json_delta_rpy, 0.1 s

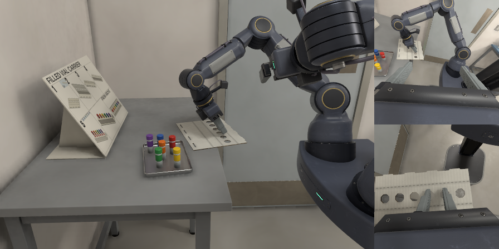R 424 -235 29, -49 -13 -86, -25 97 0, 27. L 332 140 318, -13 -90 -41, -97 4 22, 110. Base. Camera 562 744 448, -1 -93 -38, -100 2 -2

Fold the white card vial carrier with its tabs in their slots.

{"right": {"position": {"x": -4.6, "y": 0.6, "z": 2.3}, "rotation": {"roll": 1.2, "pitch": -0.7, "yaw": -3.4}, "grip": 0.18}, "left": {"position": {"x": 7.2, "y": -12.4, "z": -9.5}, "rotation": {"roll": 1.3, "pitch": -0.4, "yaw": 0.8}, "grip": 0.64}}
